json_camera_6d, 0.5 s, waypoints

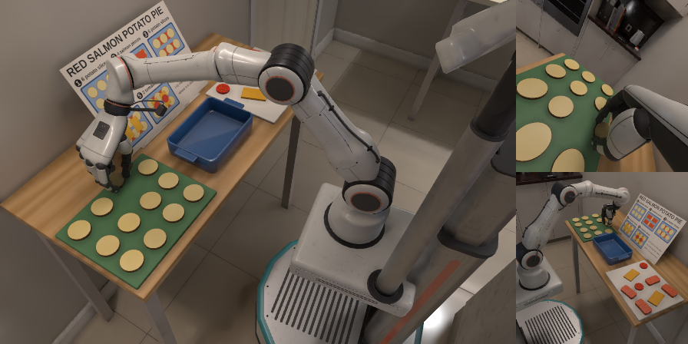R -380 20 1099, -3 64 77, -51 65 -56, 15, tips 21 41 176, 31 92 178, 1 61 105, -15 57 94, -31 56 85. Base. Camera 909, 3 -63 -77
{"arm": {"position": [-0.380, 0.020, 1.099], "rotation": [0.862, 0.406, -0.303, -0.506, 0.655, -0.562], "gripper": 0.015, "thumb": [0.021, 0.041, 0.176], "index": [0.031, 0.092, 0.178], "middle": [0.001, 0.061, 0.105], "ring": [-0.015, 0.057, 0.094], "little": [-0.031, 0.056, 0.085]}, "base": [0.000, 0.000, 0.000]}

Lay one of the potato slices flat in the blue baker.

{"arm": {"position": [-0.397, 0.012, 1.106], "rotation": [0.862, 0.408, -0.300, -0.505, 0.652, -0.565], "gripper": 0.038, "thumb": [0.021, 0.025, 0.176], "index": [0.024, 0.108, 0.178], "middle": [0.006, 0.062, 0.105], "ring": [-0.015, 0.057, 0.094], "little": [-0.029, 0.056, 0.084]}, "base": [0.000, 0.000, 0.000]}
